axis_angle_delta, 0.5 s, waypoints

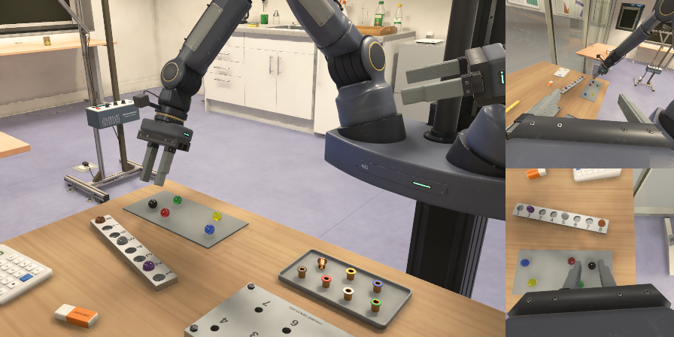R 563 -349 74, 48 12 -87, 24 -97 0, 31. L 396 124 318, 42 -87 -27, -89 -45 5, 110. Camera 997 433 447, -63 -68 -37, -73 68 0

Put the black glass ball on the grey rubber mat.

right position: -5.2 1.6 7.7; rotation: -0.27 -0.93 -0.26 0.2; gripper: 10.7
left position: 0.0 0.0 0.0; rotation: 0.01 -0.99 0.13 0.1
